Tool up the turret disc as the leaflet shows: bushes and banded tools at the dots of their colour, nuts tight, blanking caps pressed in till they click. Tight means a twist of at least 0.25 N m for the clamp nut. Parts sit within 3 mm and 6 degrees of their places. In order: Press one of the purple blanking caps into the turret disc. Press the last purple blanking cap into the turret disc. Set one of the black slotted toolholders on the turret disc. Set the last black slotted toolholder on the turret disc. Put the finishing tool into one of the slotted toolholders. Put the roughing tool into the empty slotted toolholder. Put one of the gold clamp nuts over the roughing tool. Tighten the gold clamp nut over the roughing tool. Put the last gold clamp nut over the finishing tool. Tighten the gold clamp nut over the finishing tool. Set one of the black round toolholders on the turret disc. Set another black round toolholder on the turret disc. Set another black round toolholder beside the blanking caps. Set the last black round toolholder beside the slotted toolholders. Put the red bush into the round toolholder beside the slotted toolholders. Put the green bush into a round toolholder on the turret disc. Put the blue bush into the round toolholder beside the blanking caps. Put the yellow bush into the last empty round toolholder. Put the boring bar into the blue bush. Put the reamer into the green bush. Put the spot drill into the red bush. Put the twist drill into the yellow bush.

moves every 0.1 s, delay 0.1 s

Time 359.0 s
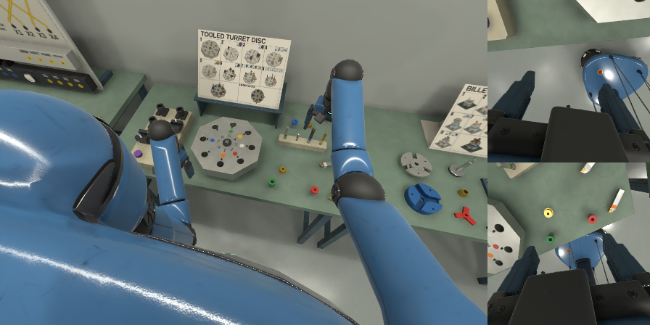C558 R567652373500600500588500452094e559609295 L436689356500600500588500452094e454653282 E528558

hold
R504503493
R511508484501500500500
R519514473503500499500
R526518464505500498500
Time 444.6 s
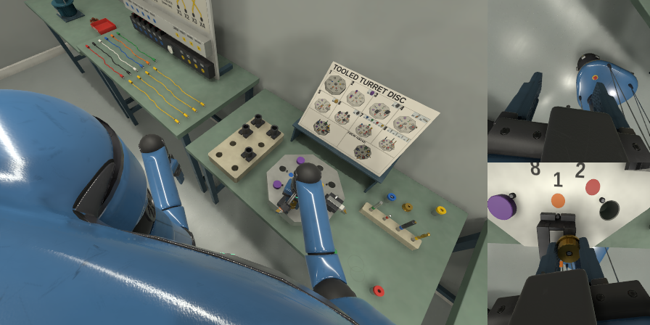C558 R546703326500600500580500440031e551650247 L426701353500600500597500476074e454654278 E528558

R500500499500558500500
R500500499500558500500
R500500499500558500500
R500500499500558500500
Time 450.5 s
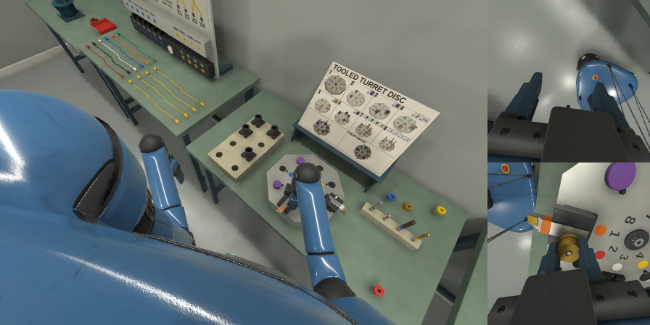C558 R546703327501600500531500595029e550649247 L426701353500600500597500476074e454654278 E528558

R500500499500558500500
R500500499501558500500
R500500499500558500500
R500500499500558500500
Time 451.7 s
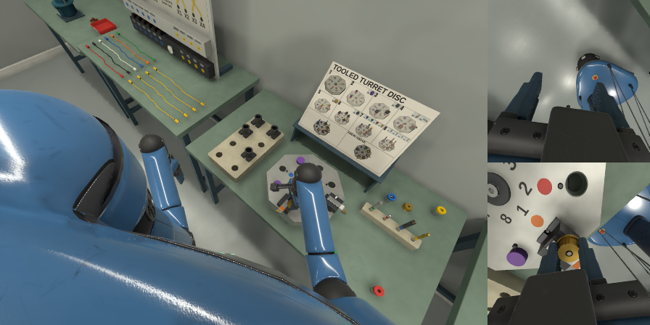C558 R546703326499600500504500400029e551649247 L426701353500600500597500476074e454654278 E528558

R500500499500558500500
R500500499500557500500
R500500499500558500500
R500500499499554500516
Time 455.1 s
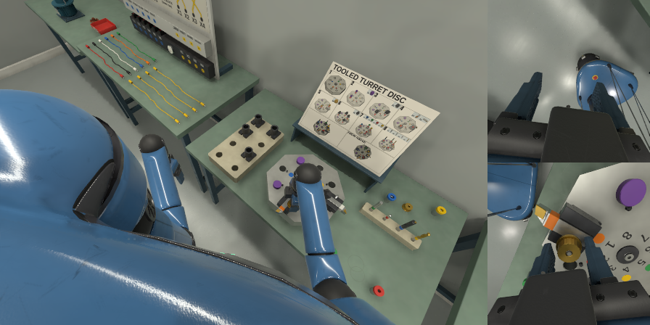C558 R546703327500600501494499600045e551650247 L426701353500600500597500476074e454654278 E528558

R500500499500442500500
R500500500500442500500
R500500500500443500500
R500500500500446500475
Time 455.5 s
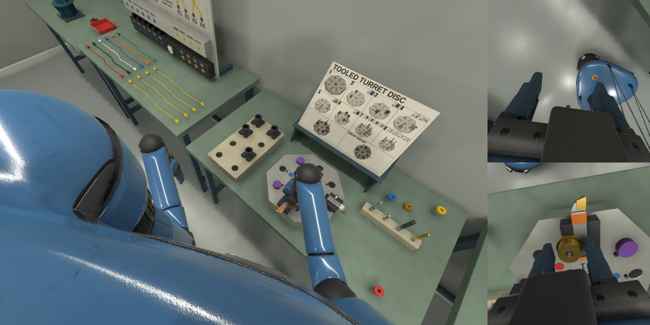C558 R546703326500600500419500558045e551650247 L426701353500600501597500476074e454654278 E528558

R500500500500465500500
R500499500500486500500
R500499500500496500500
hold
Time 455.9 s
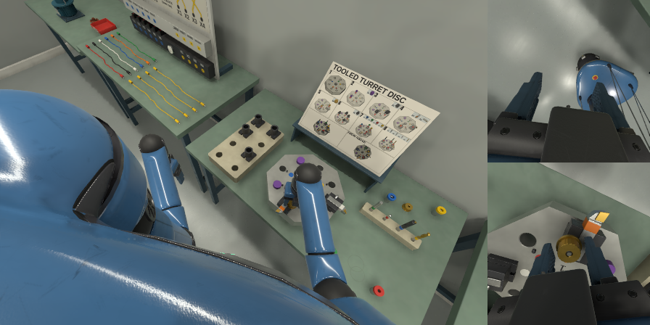C558 R546703326500600500402500518041e551650247 L426701353500600500597500476074e454654278 E528558

hold
hold
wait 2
R500500500500525500500
R500500500500549500500
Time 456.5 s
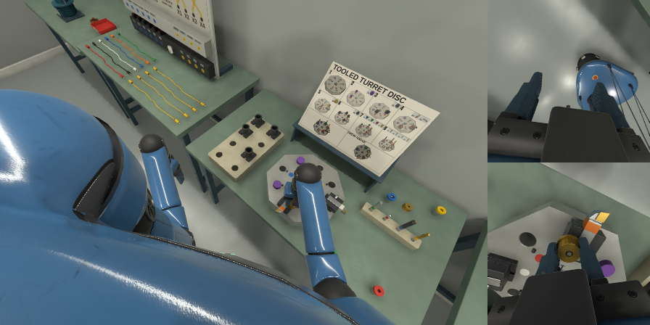C558 R546703327500600500403500523031e551649247 L426701353500600501597500476074e454654278 E528558

R501500500500557500500
R501500500500558500500
R501500500500558500500
R501500500500558499500
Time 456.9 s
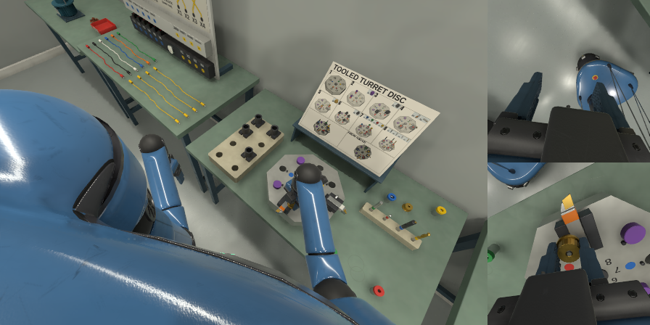C558 R547703327500600500456500590031e551650247 L426701353500600501597500476074e454654278 E528558

R501500500500558499500
R501500499500558500500
R501500499500557500500
R501500499500557500500
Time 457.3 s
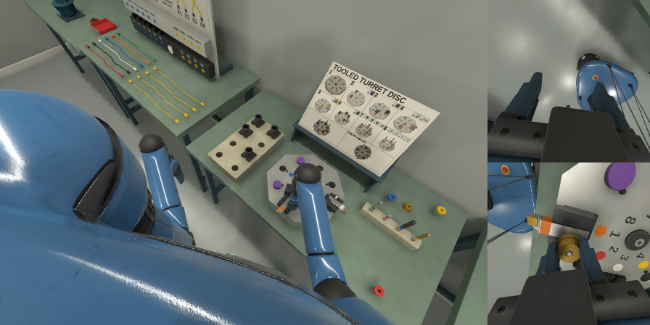C558 R547703326500600500542500591031e551650246 L426701353500600500597500476074e454654278 E528558

R501500499500558500500
R500500499500558500500
R500500499500558500500
R500500499500558500500
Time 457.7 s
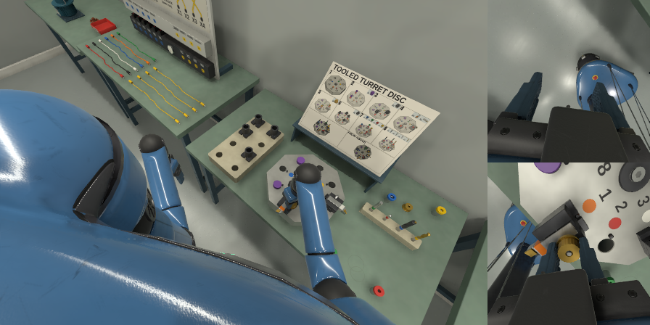C558 R547703326500600500597500525031e551650247 L426701353500600500597500476074e454654278 E528558

R500500499500558500500
R500500499500557500500
R500500499500558500500
R500500499500558500500
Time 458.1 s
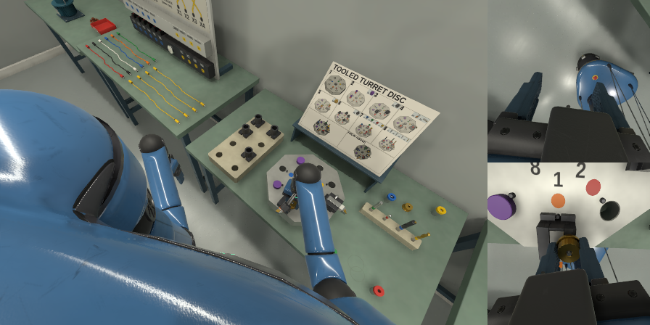C558 R546703326500600500580500440031e551649247 L426701353500600500597500476074e454654278 E528558

R500500499500558500500
R500500499500558500500
R500500499500558500500
R500500499500558500500
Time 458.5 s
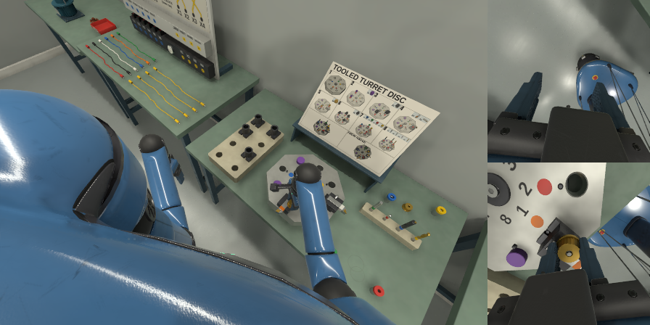C558 R546703326500600500515500401031e551649247 L426701353500600500597500476074e454654278 E528558

R500500499500558500500
R500500499500558500500
R500500500500558500500
R500500500500554500514
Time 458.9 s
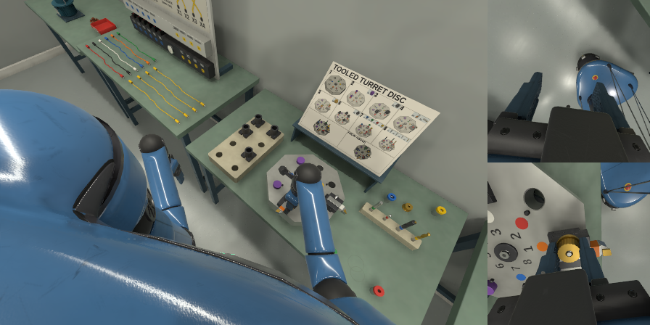C558 R546703326500600500424500435031e551649247 L426701353500600500597500476074e454654278 E528558

R500500500500535500500
R500500500500514500500
hold
hold
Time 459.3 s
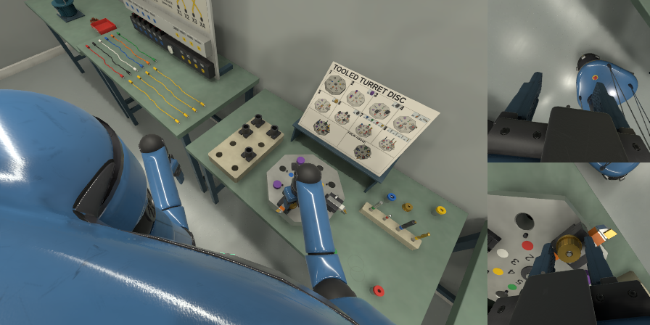C558 R546704326500600500404500473045e551649247 L426701353500600500597500476074e454654278 E528558

R500500500500500500500
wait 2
R500499500500477500500
R500499500500454500500
R500500500500446500500
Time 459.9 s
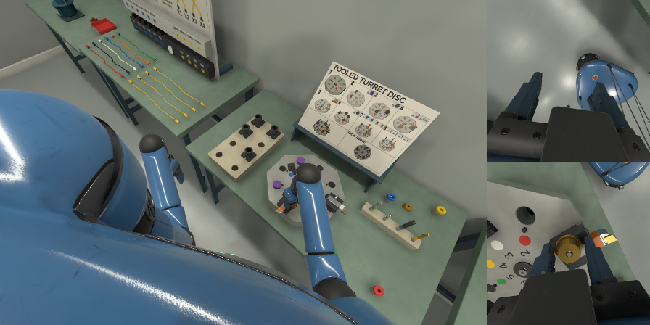C558 R546704327500600500413500450045e551649247 L426701353500600501597500476074e454654278 E528558

R500500499500446500500
R500499499500446500500
R500499500500446500500
R500500500500446500500
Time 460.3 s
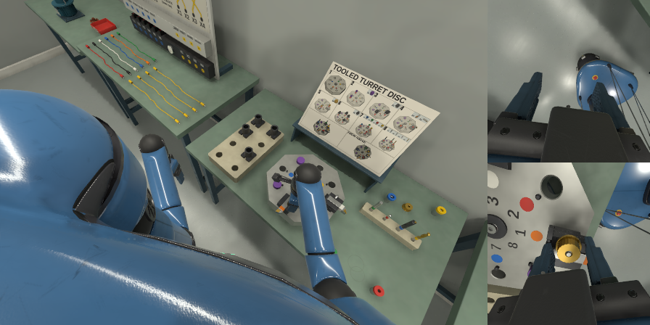C558 R547703326500600500479500402045e551650247 L426701353500600500597500476074e454654278 E528558

R500500500500446500500
R500500500500446500500
R500500500500446500500
R500500499500446500500
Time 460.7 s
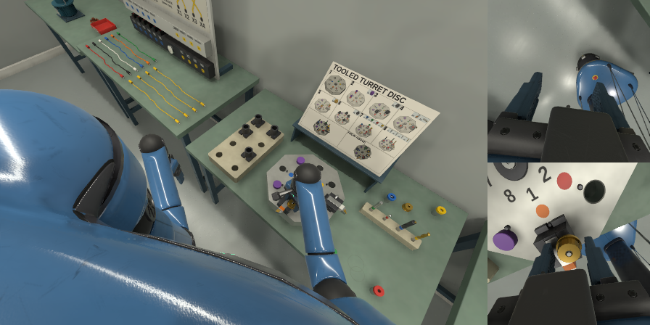C558 R547704326500600500558500419045e551650247 L426701353500600500597500476074e454654278 E528558

R500500499500446500500
R500500500499446500500
R500500500499446500500
R500499500500446500500
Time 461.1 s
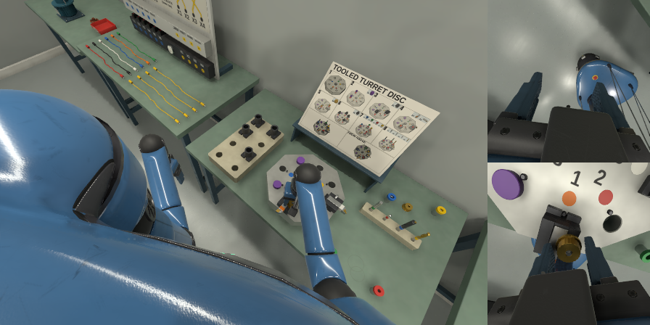C558 R546704326500600500599500488045e551650247 L426701353500600501597500476074e454654279 E528558

R500499500500446500500
R500500500500446500500
R500500500500446500500
R500500500500446500500
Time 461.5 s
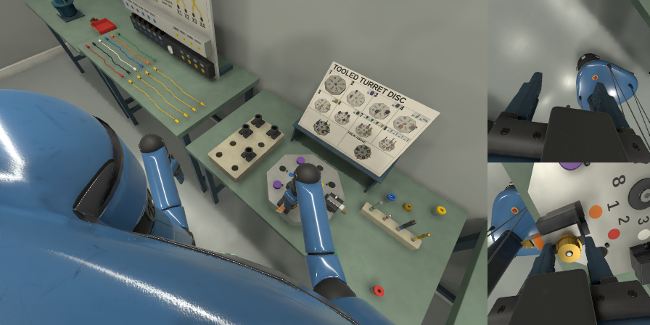C558 R546704326500600500575500566045e551649247 L426701353500600500597500476074e454654278 E528558

R500500500500449500475
R500500500500467500500
R500499500500487500500
R500499500500496500500
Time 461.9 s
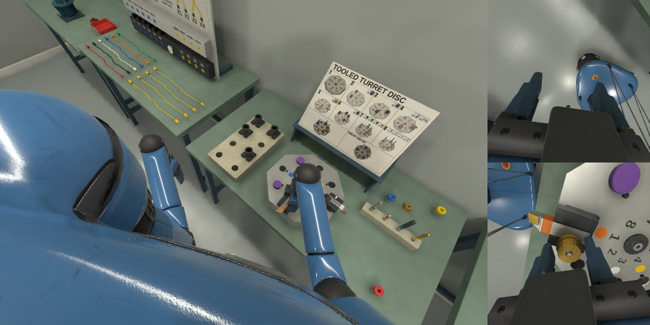C558 R546704326500600500525500597045e551650247 L426701353500600501597500476074e454654278 E528558

hold
hold
hold
hold
R500500499500524500500
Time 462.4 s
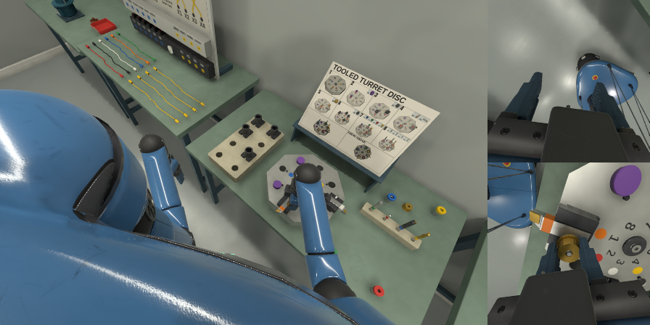C558 R546703327500600500522500598031e551649247 L426701353500600501597500476074e454654278 E528558

R500500499500548500500
R500500499500555500500
R500500499500555500500
R500500499500555500500
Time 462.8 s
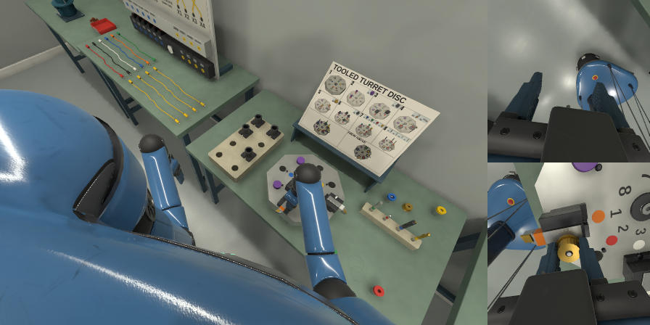C558 R546704326500600500578500562031e551650247 L426701353500600500597500476074e454654278 E528558

R500500499500556500500
R500500499500556500500
R500500499500555500500
R500500499500555500500
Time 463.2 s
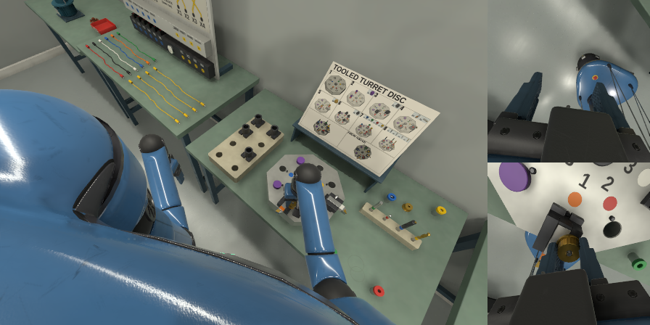C558 R546704326500600500598500482031e551649247 L426701353500600500597500476074e454654278 E528558

R500500499500556500500
R500500499500556500500
R500500499500556500500
R501500499500556500500
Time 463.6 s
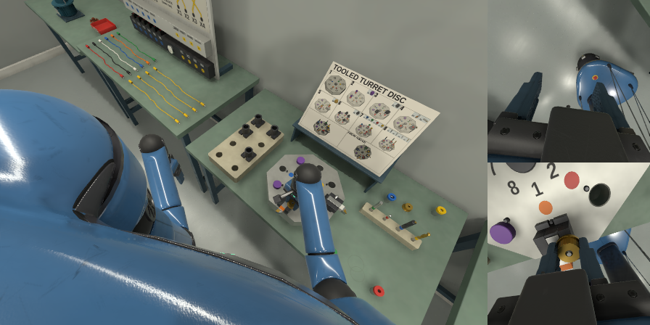C558 R546704326500600500551500414031e551650247 L426701353500600500597500476074e454654278 E528558

R501500499500553500500
R501500499500533500500
R501500499500512500500
R501500499
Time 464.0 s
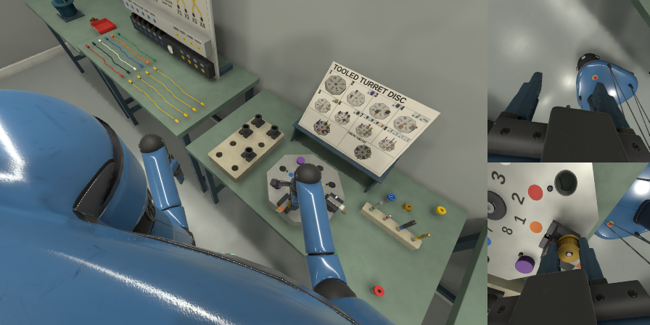C558 R546704326499600500493500400030e551650246 L426701353500600500597500476074e454654278 E528558

hold
R501500499500500500500
R501500499500506500500
R501500499500511500500
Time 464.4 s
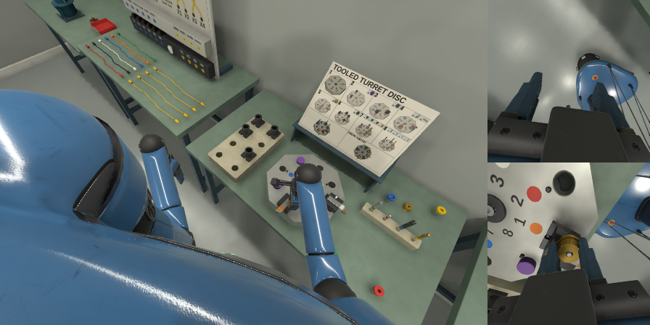C558 R547704326499600500490500401029e551650246 L426701353500600500597500476074e454654278 E528558

R501500499500509500500
hold
hold
R500499499499503499516
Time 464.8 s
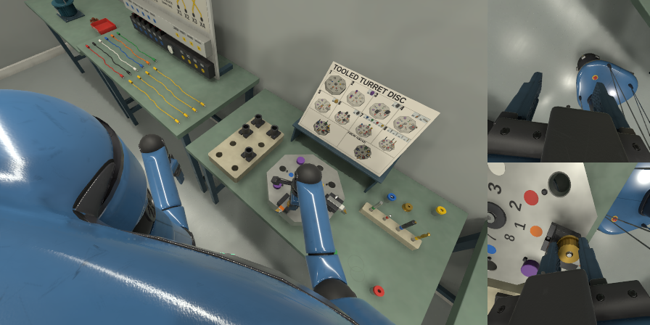C558 R547704326499600500483500402029e551650246 L426701353500600500597500476074e454654278 E528558

hold
R500499499500502500500
R500498500
R500498500
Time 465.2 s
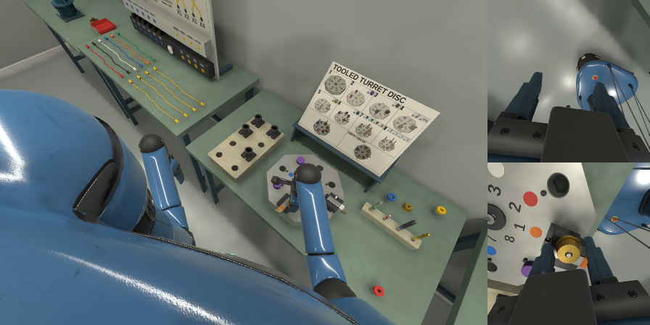C558 R547703326500600500481500402045e551650246 L426701353500600500597500476074e454654278 E528558

R500496500
R503485499500499500500
R509475496500496500500
R526480486500488500500
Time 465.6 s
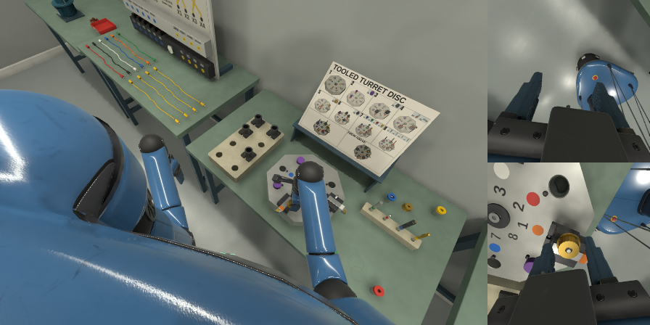C558 R548699326500600500482500402045e551650246 L426701353500600500597500476074e454654278 E528558

R544490475500480500500
R554499470500476500500
R556505470499475500503
R556508470499475499500
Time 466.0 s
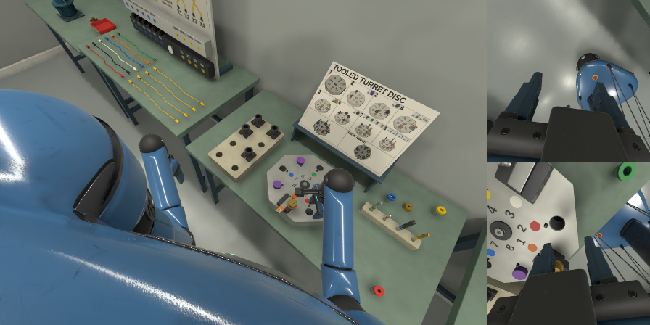C558 R567695315499600500512500401045e555652239 L426701353500600501597500476074e454654279 E528558

R555509470500475499500
R555509470500475499500
R555508470499475499500
R555508471499475499500
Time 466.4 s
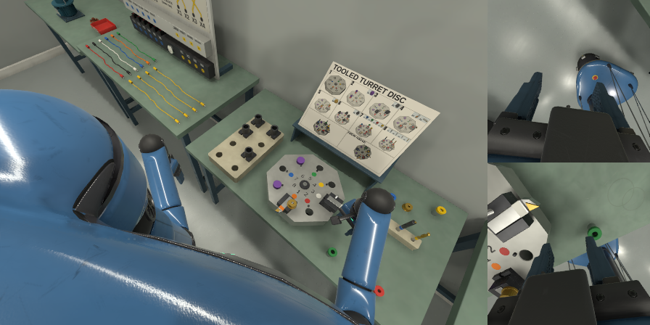C558 R591699302499600500548500412048e558653231 L426701353500600500597500476074e454654278 E528558

R552508472500477499500
R541506478500482499500
R529505485500487499500
R515503492499493499500
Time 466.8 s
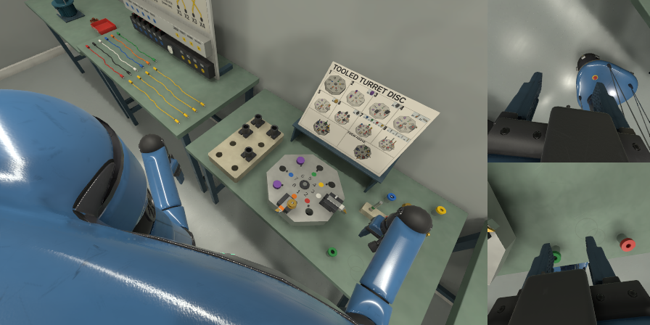C558 R611701292500600500573500431048e561653230 L426701353500600501597500476074e454654279 E528558

hold
R500499500500499500500
hold
hold
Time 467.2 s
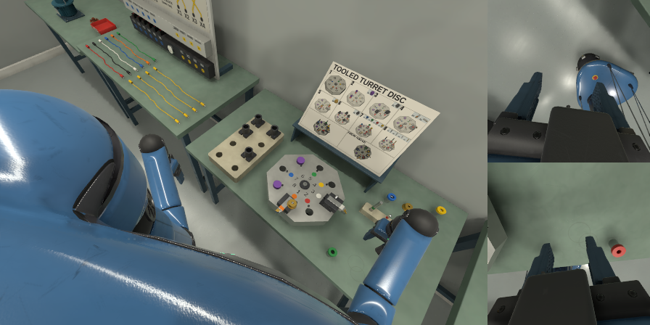C558 R614702290500600500576500435048e563653229 L426701353500600500597500476074e454654278 E528558

hold
B503499503
B509496509
B516494514
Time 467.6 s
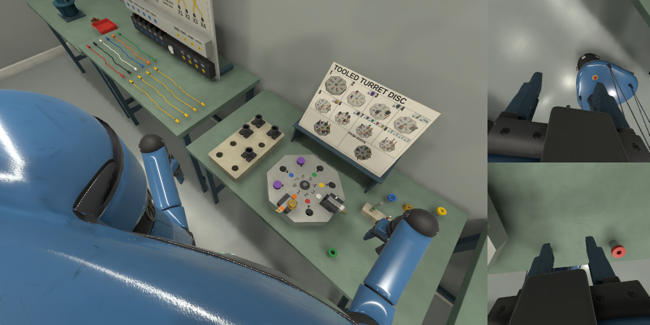C558 R614702290500600500576500435048e563653230 L426701353500600501597500476074e454654279 E528558

B522492519
B528491524
B532489527
B534488530
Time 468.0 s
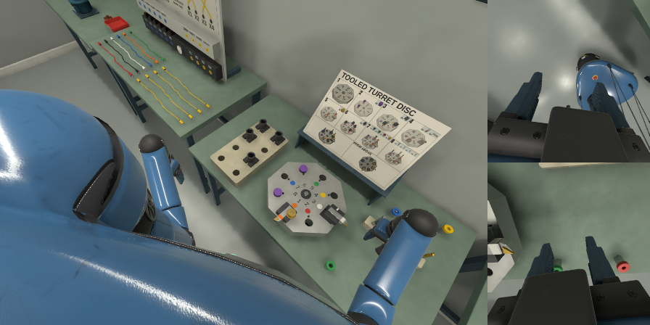C558 R614702290500600500576500435048e563653230 L426701353500600501597500476074e454654279 E528558

B534488531
B535488531
B534489530
B531489528
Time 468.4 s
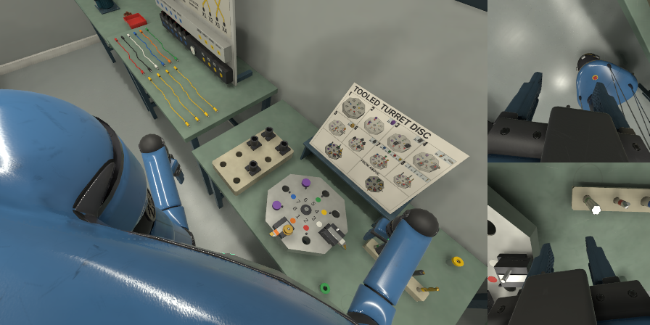C558 R614702290500600500576500435048e561653228 L426701353500600501597500476074e453654278 E528558

B527491524
B522492520
B516494515
B510496509
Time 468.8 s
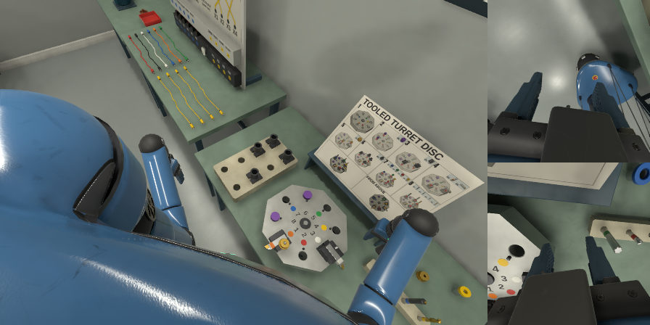C558 R613702290500600499576500435048e561653228 L425701352500600500597500476074e453654277 E528558

hold
hold
hold
hold
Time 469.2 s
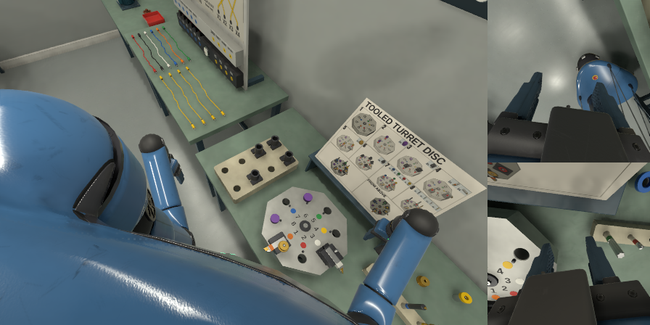C558 R614702290500600500576500435048e563653230 L426701353500600501597500476074e454654279 E528558

hold
hold
hold
hold
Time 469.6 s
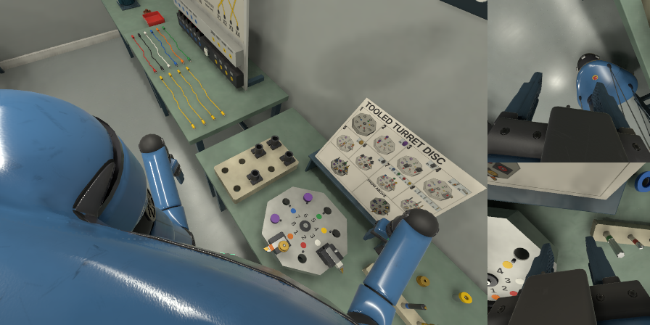C558 R614702290500600500576500435048e562653229 L426701353500600500597500476074e454654278 E528558

hold
R499500499
R500505500e500506500 L500505500e500506500
R501512500e500513500 L500513500e500513500
